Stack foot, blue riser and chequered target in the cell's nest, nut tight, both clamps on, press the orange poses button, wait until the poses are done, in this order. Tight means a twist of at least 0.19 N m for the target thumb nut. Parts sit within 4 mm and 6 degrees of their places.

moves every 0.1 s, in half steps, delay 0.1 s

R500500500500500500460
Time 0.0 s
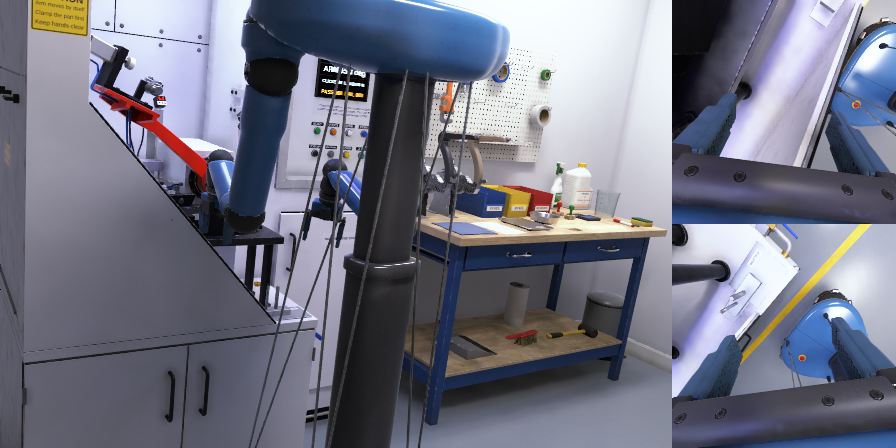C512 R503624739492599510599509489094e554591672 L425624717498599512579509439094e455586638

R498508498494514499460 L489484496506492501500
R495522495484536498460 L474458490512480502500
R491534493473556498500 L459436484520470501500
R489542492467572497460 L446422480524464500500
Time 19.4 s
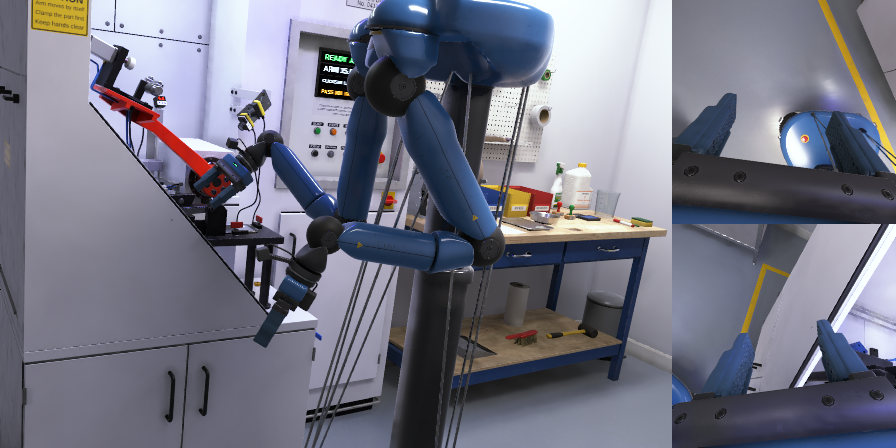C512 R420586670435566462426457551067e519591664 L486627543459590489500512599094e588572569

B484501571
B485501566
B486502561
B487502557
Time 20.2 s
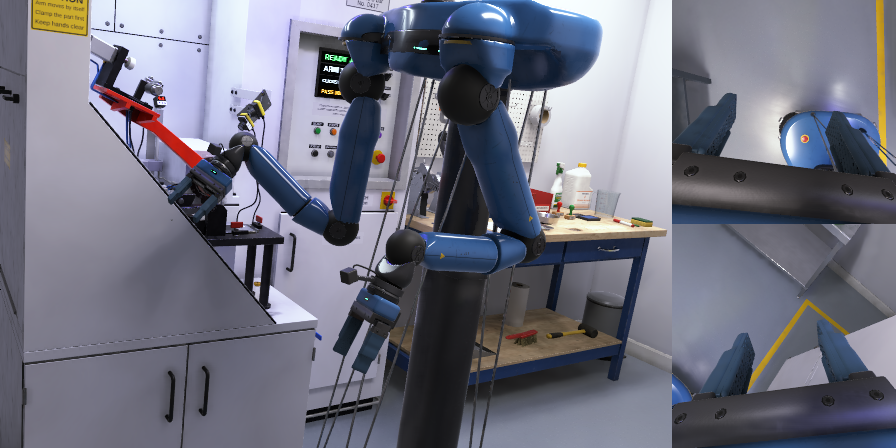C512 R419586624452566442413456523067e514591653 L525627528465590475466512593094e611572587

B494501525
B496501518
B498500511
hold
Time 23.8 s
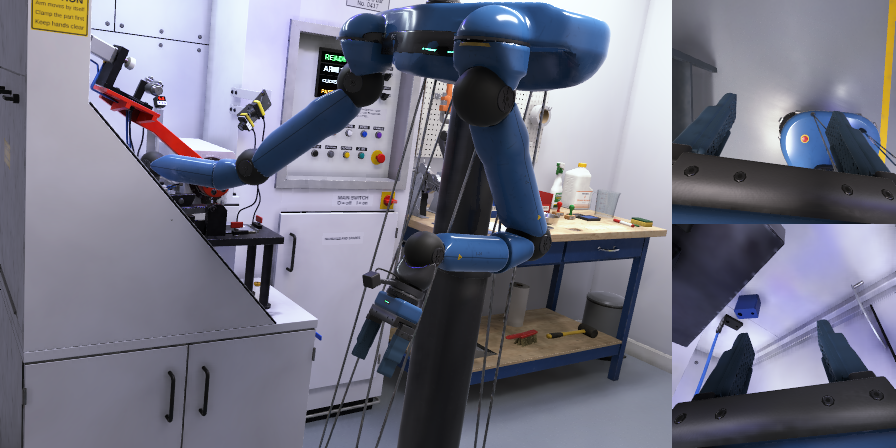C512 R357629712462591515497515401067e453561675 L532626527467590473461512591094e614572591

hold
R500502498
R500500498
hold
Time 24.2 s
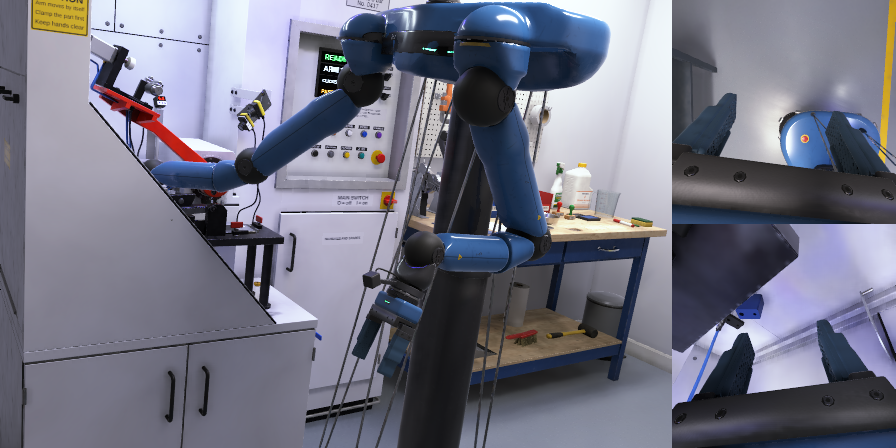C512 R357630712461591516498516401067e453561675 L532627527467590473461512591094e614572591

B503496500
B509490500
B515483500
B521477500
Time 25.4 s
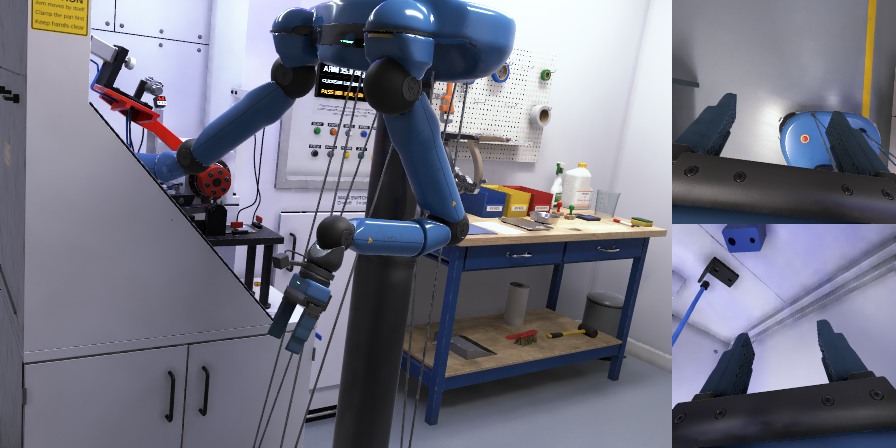C512 R309630728461591516498516401067e405561691 L483627543467590473461512591094e566572607

B535460500
B532464500
B528469500
B523474500
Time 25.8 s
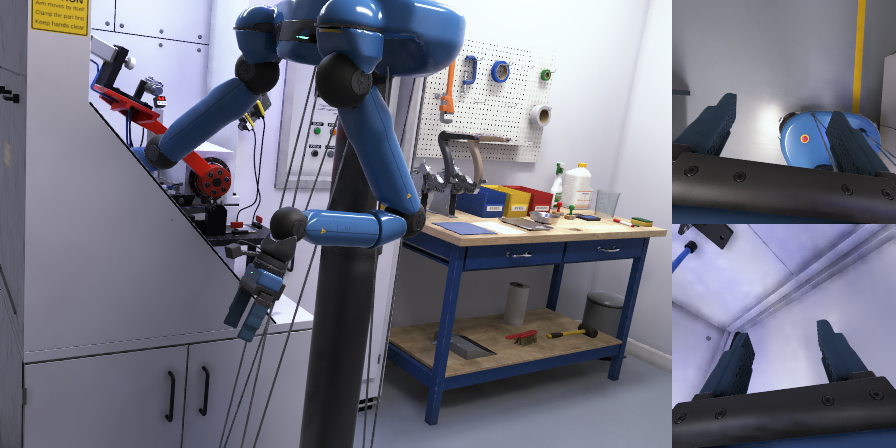C512 R288631736461591516498516401067e384561698 L462626550467591473461513591094e546572614

B517480500
B511487500
B505494500
hold
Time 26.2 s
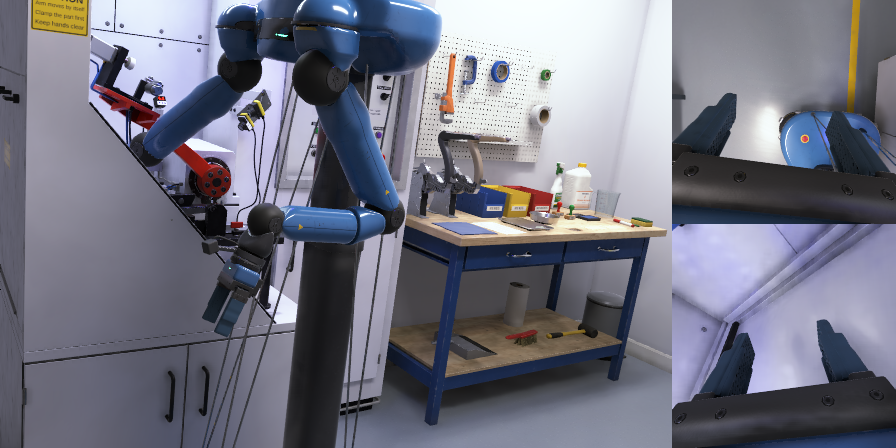C512 R280631738461591516498516401067e376561701 L454627553467591473461513591094e538572617

hold
hold
hold
hold
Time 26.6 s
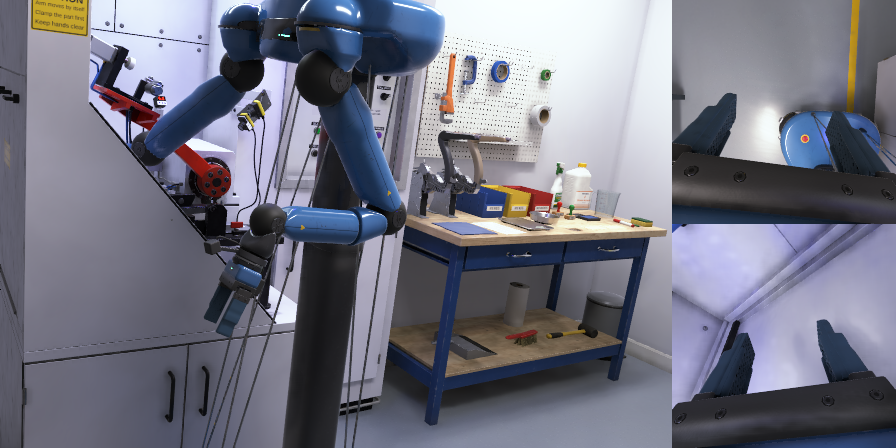C512 R281630738461591516498516401067e377561701 L456627552467590473461512591094e538572617

hold
hold
hold
hold
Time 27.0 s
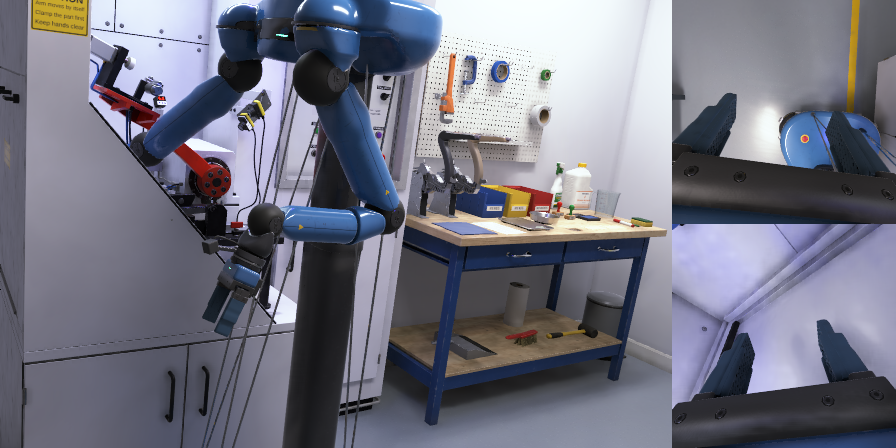C512 R280631738461591516498516401067e377561701 L455627553467590473461512591094e538572617

R519516507509484493500
R537538515517464481500
R552552521522450474500
R558556524524442472500
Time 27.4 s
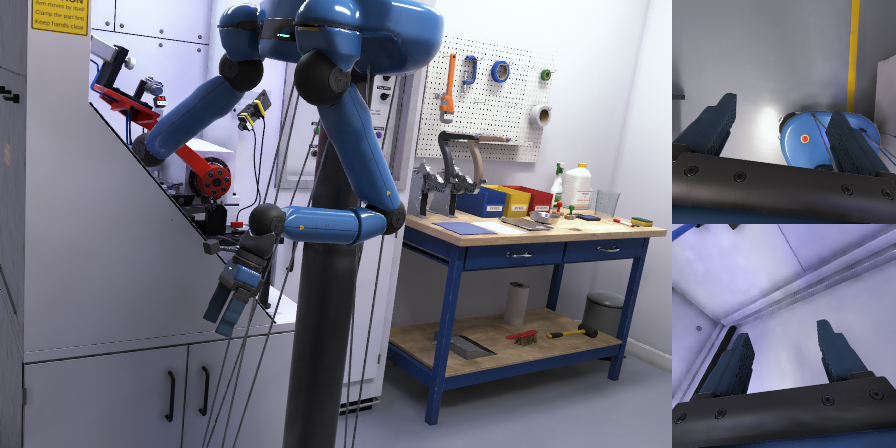C512 R288637741468593518524526406067e378562701 L455627552467590473461512591094e538572617

R568560522524438468500
R570556522523436466500
R572556520521434465500
R571554518517434465500
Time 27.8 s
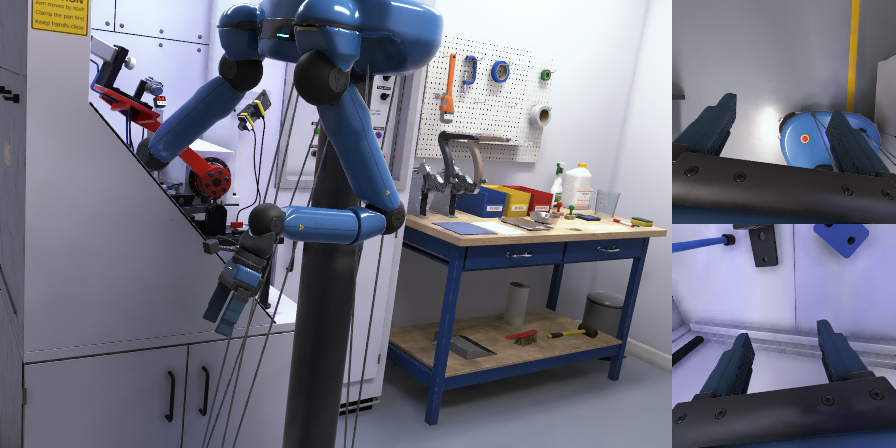C512 R303651746482596522571528436067e381564703 L455626552467590473461512591094e538572617

R569548514513436468500
R563544513510442470500
R556538510508450473500
R550530509506456475500
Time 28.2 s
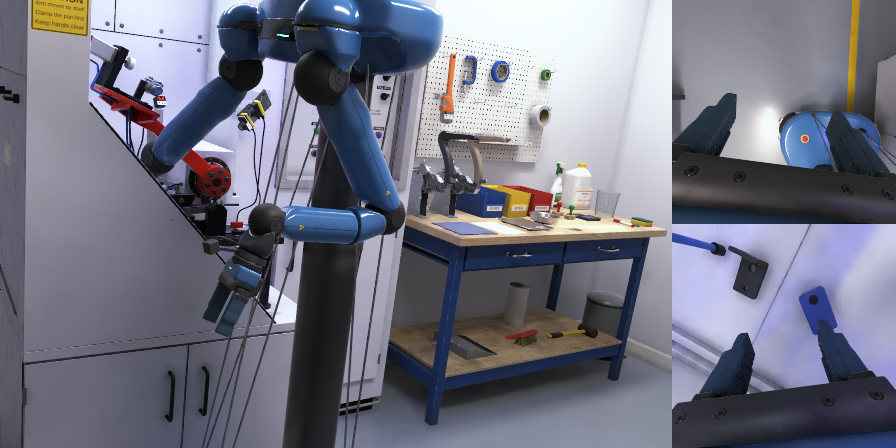C512 R317661749494597525596512476067e384566703 L455626553467590473461512591094e538572617

R541524506503462479500
R529516504502472486500
R516508502501484492500
R506502501
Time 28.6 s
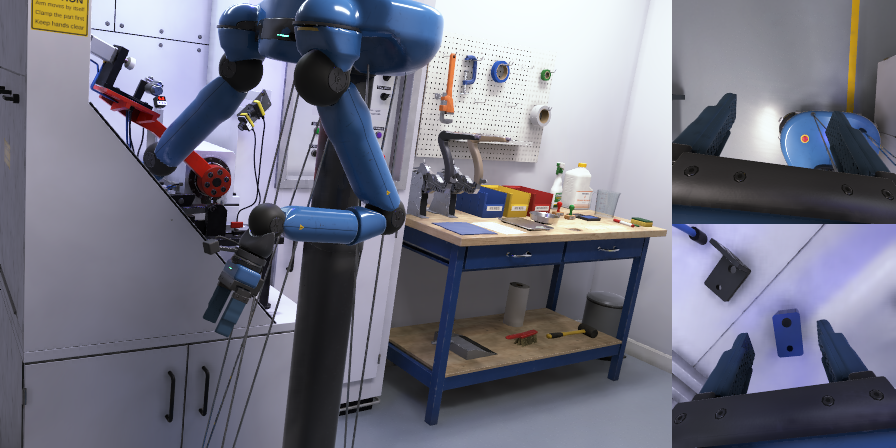C512 R324665750500597526600501498067e385567704 L455627552467590473461512591094e538572617

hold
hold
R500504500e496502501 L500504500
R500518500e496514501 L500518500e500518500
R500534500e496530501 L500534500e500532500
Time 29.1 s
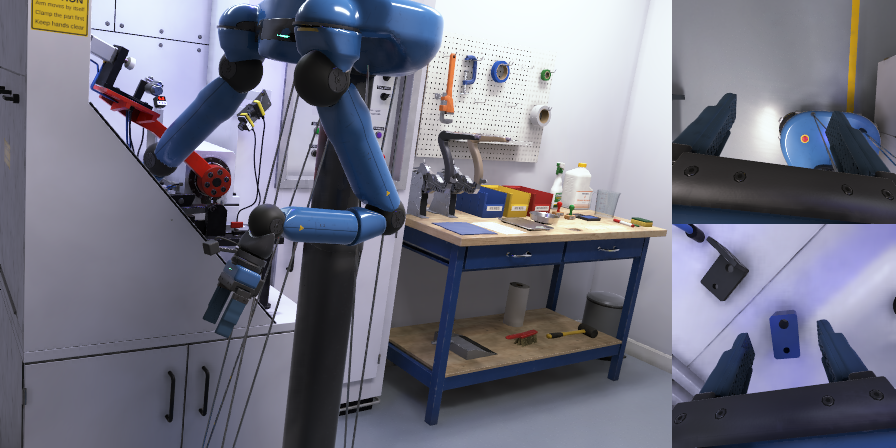C512 R324667750500597526600500498067e385568704 L455628553467590473461512591094e538574617

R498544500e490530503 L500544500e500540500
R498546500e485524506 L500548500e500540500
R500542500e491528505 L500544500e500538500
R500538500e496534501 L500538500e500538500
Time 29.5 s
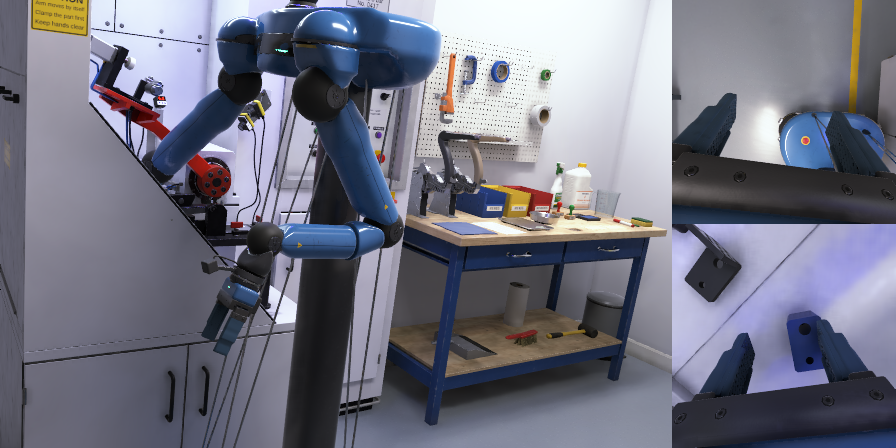C512 R324675750501597526600500498068e383575705 L455639552467590473461512591094e538582617

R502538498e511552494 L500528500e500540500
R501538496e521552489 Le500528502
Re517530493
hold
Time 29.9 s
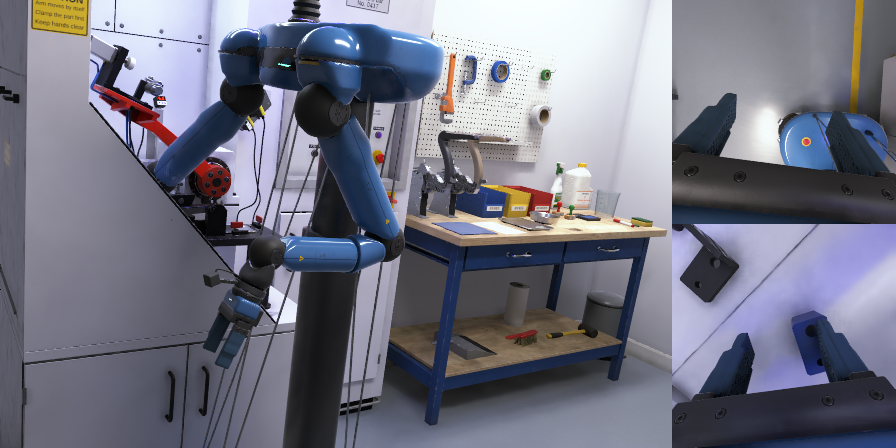C512 R324676750503596526600498498068e384582704 L456642552466590474460512591094e538588617

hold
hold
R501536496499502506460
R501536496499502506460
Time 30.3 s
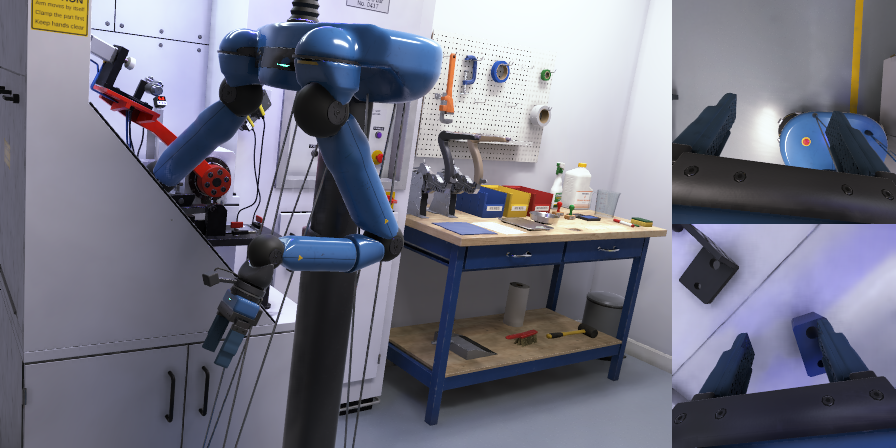C512 R324676750504596526600497498067e383581704 L456642552466590474460512591094e538588617

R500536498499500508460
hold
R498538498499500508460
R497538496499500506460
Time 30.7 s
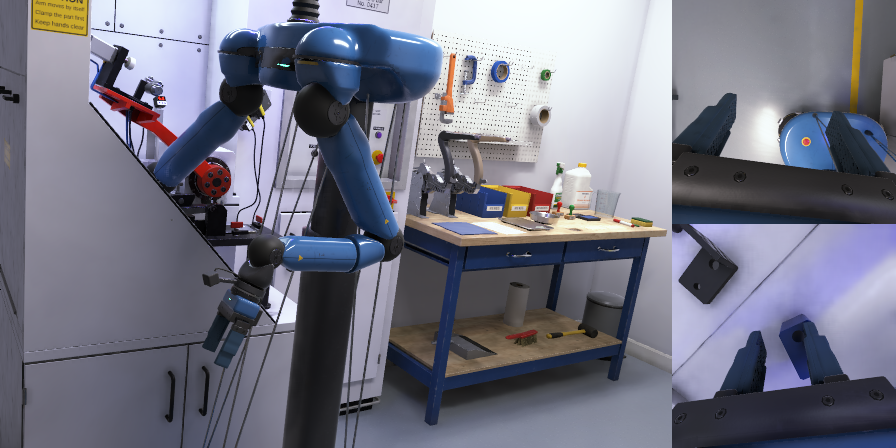C512 R324676750503596526600498498027e384582704 L456642552466590474461512591094e538588617

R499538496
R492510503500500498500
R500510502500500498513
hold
